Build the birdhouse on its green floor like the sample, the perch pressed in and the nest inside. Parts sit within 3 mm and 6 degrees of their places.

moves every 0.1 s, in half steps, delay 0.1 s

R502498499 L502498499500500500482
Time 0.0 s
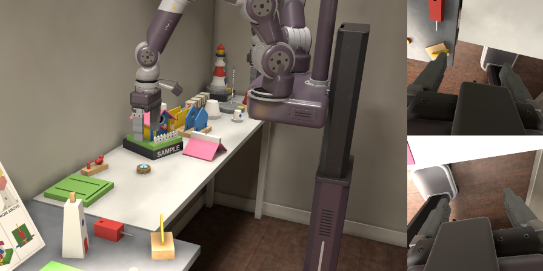C520 R564619757500600499533501594094e572503722 L464617568500600500534500594094e504503574

L499508512500508500500
L496522531500520500500
L494540557500534500500
L491554579500546500500
L489562591501552502500
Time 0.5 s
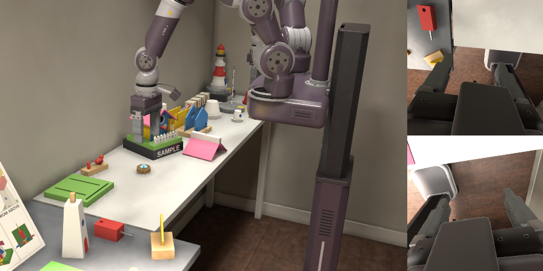C520 R564619757500600499533501594094e572503722 L463623577500600499550501587076e500506578

L487564597503556501500
L487564597503556501500
L489564596503556501500
L489564596501556502500
L487564597501556502500
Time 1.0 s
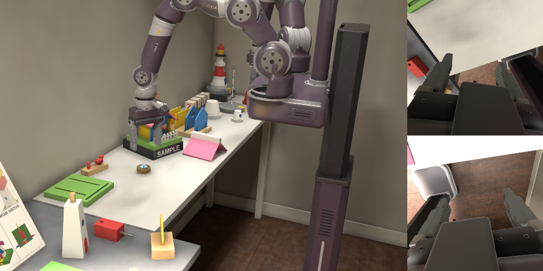C520 R564619757500600499533501594094e572503722 L459640602500600499585500552076e491519593

L487564597503558501500
L487564597503558501500
L487566597503556501500
L487566597503556501500
L484564596503556501500
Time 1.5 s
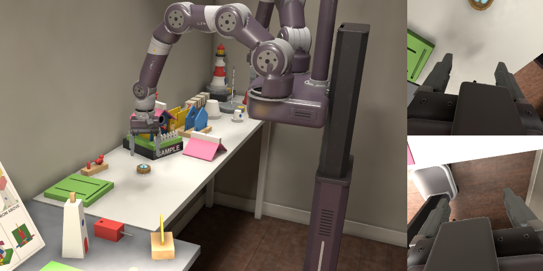C520 R564620757500600499533501594094e573503722 L456658627501600499600499505076e487537611

L486564595503556501500
L489556582503548501500
L492542563503536501500
L495524539503522501500
hold
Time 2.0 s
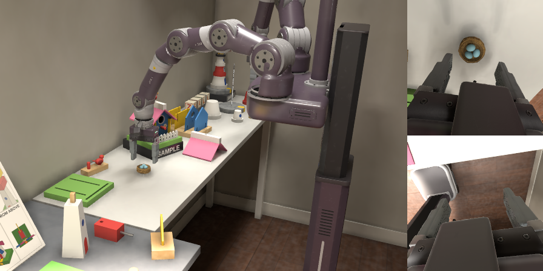C520 R564620757500600499533501594094e573503722 L453671647501600499594499466076e488558624

hold
L501498497501500502500
hold
hold
L498510501
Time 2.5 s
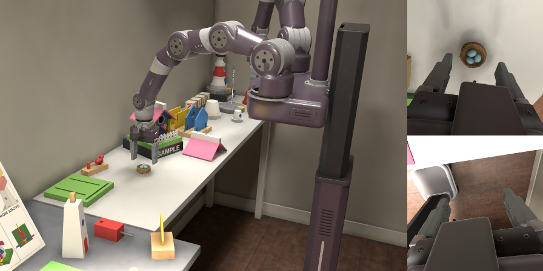C520 R564620757500600499533501594094e573503722 L453672649500600500593500462076e488560625

L495530503503502501500
L496544500
L499546498
L499534498
hold
